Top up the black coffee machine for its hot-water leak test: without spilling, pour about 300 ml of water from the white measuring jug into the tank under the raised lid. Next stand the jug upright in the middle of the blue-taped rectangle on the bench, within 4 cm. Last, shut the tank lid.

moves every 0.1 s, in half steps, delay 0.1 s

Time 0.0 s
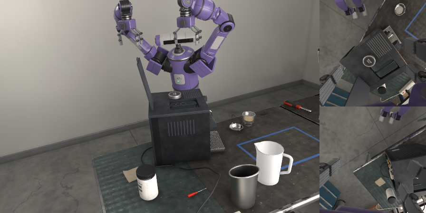C525 R438588683500600500591500459128e421568755 L530589647500600500591500459128e597568679

hold
R499506497 L499506497
R497522493503500499500e493518489 L493526489503500499500e495522481
R491548480507500497500e485538474 L486558470508500498500e484546457
R480584460510500495500e476562452 L479592450513500494500e476566440
R475606445513500494500e472572443 L475608442516500493500e473572437
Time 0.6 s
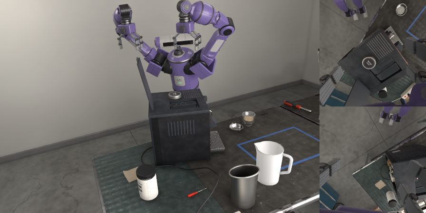C525 R437597680502600503591500459128e419572751 L528598643501600504591500459128e596573674

R476612448516500493500e471574440 L477610450516500493500e474574439
R484592464512500496500e478566451 L483590466510500495500e480566452
R490576478508500495500e483560463 L490576478508500495500e484560462
R493574481508500495500e483560466 L493574481508500495500e486560466
R490574478508500495500e485560467 L490574478508500498500e487558468
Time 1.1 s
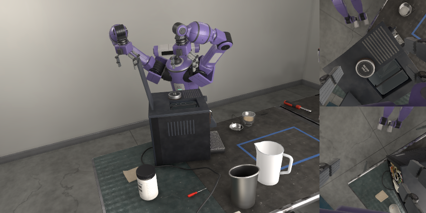C525 R432624669507599515591500459128e412591738 L523625632507598516591500459128e589592659

R489574477507500497500e487558471 L490572475508500498500e489558472
R489572479507500497500e488558474 L492572479507500497500e488558474
R493568484507500497500e490556475 L492566486507500497500e489556477
R496564488506500499500e491554476 L493562489507500497500e489554477
R496560488506500499500e491552480 L494558487e491552480
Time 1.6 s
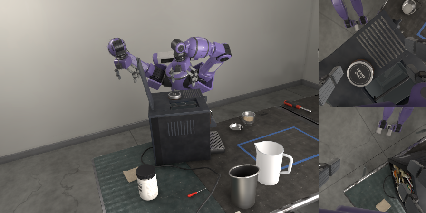C525 R429644663510597522591500459128e408607730 L521645626510597523591500459128e586608651

R496552488504500498500e494548482 L496554488504500498500e493548484
R495536492504500498500e497542486 L497538493e492540490
R498516499 L498516499e494522494
L501502503500500500500e498506499
R502500501 L502500501
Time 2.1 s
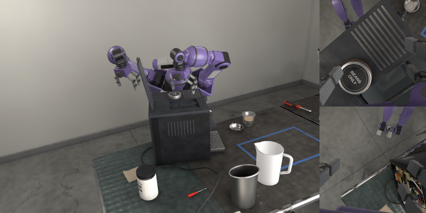C525 R429653661511596525591500459128e407619725 L520654624511596525591500459128e584619648

hold
hold
L499498490499496506500
L502492482499490513500e518514494
L507488474498486518500e527524491
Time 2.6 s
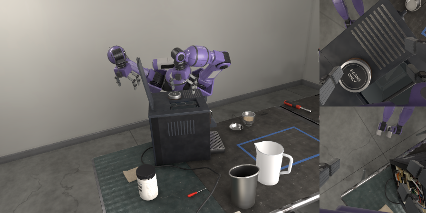C525 R428653661511596525591500459128e407618725 L520654623508597525592503461128e585620648

L508486465496482521500e532530489
L511480452495476527500e539536491
L515474441493470534500e543542491
L523470432492466535500e543544491
L531468423494462536500
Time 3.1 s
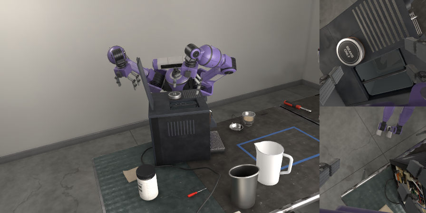C525 R428654661511596525591500459128e407618725 L523648610478596519595525481128e593628645

L540470421498460537500
L547474421501460536500e540534504
L555482423506462536500
L564492427512462538500
L570502433516464538500
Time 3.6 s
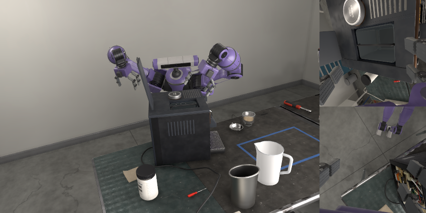C525 R428653661511596525591500459128e407618725 L538641587439579505578559520128e607640646

L574512438519468538500
L577522444521470539500
L579530448521470539500
L583536453521470539500
L585540458521472539500
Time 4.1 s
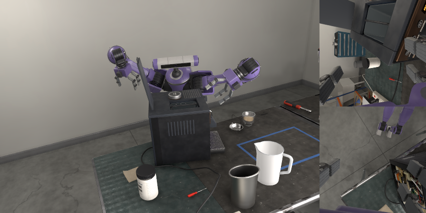C525 R429653661511596525591500459128e407618726 L557646573416554498547574549128e616648649

L585542461519472538500
L584546463518470535500
L587548467519468533500
L587548469519466530500
L587550469518462528500
